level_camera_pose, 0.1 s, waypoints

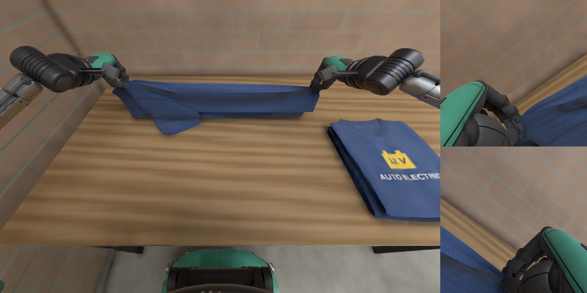R 308 293 466, -1 92 40, 0 -40 92, 0, tips 16 36 124, 22 50 125, 6 49 126, -12 47 122, -27 49 110. L -306 285 462, 1 91 41, 0 41 -91, 0, tips 18 -45 121, 21 -60 126, 5 -57 126, -13 -50 122, -28 -51 109. Base. Head 0 42. Camera 447, 0 80 60, 100 0 0
R577573366499592540500460592000t500500500i500500500m500500500r500500500l500500500 L424571366501591541500541409000t500500500i500500500m500500500r500500500l500500500 B500500500 E500500

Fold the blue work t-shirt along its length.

R577576365500593538500462593000t505540478i496476488m499489493l500501500 L423574365501592539500539408000t502472484i499525489m500512493 E499500
